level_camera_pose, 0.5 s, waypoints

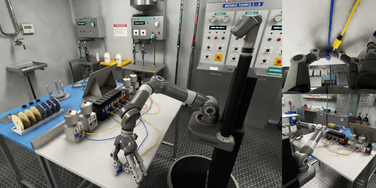R -105 663 551, -16 94 -30, 83 -3 -55, 1, tips 0 -15 157, 30 118 162, 0 9 160, -30 119 162. Base. Camera 668, -1 42 91, 100 2 0
R474666388484594470583497445001t500500500i500500500m500500500r500500500 B500500500

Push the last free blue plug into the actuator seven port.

R472657390484593468581494442000t500502500i500490507m500496498r500496503
